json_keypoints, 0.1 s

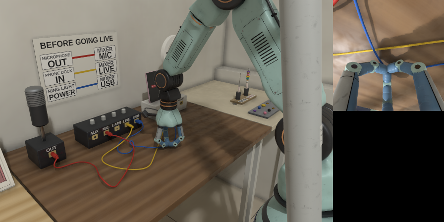R 404 -8 12, 0 0 -100, -7 -100 0, 0, tips 0 -11 130, 7 1 133, -7 0 133. Base. Camera -166 620 493, 63 -68 -38, -73 -68 0
{"arm": {"points": [405.0, -8.0, 132.0, 405.2, 1.9, 11.9, 403.8, -18.1, 12.0], "thumb": [0.0, -10.6, 130.3], "index": [6.7, 0.8, 133.3], "middle": [-6.6, 0.3, 133.2]}, "base": [0.0, 0.0, 0.000]}

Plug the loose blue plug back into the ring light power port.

{"arm": {"points": [399.9, -9.4, 132.0, 400.0, 0.5, 12.0, 398.7, -19.5, 12.0], "thumb": [0.0, -7.3, 127.9], "index": [-5.3, -2.8, 125.1], "middle": [5.5, -3.1, 124.4]}, "base": [0.1, 0.0, 0.000]}
